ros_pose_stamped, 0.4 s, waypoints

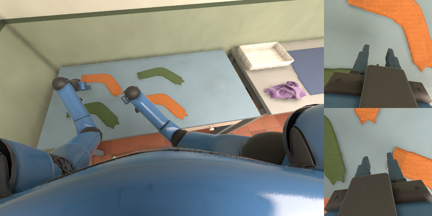R 520 177 899, 42 31 -85, 59 -81 0, 40. L 632 477 897, 52 4 -85, 7 -100 0, 40. Base. Camera 93 -4 1581, 44 -4 -90, -9 -100 0
right_pose: {position: {x: 0.5197, y: 0.1768, z: 0.8989}, orientation: {x: -0.915, y: -0.300, z: -0.257, w: 0.085}}
right_gripper: {position: 0.0400}
left_pose: {position: {x: 0.6323, y: 0.4765, z: 0.8971}, orientation: {x: -0.962, y: -0.035, z: -0.271, w: 0.009}}
left_gripper: {position: 0.0399}
base: {forward: 0.0000, left: 0.0000, turn_left: 0.000}

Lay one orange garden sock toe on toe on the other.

right_pose: {position: {x: 0.5201, y: 0.1755, z: 0.8985}, orientation: {x: -0.915, y: -0.300, z: -0.256, w: 0.085}}
left_pose: {position: {x: 0.6324, y: 0.4750, z: 0.8981}, orientation: {x: -0.964, y: -0.033, z: -0.264, w: 0.008}}
base: {forward: 0.0548, left: 0.0767, turn_left: -0.047}
